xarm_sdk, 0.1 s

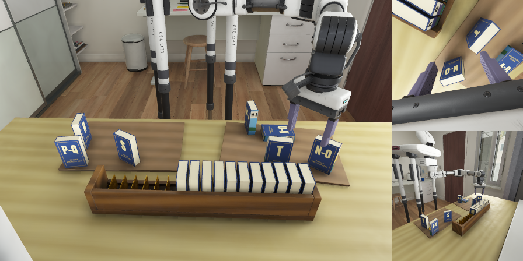R 796 75 882, 1 0 -100, -91 -41 -1, 76. Base. Camera 1212 -307 1259, -78 21 -59, 27 96 -2
arm.set_servo_cartesian([795.9, 74.9, 881.6, -179.4, -0.1, -65.7])
arm.set_gripper_position(585)
base.move(0.0, 0.0, 0.0)

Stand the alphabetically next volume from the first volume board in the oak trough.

arm.set_servo_cartesian([795.2, 127.5, 871.6, -179.4, 0.4, -58.2])
base.move(0.1, 0.0, 0.0)
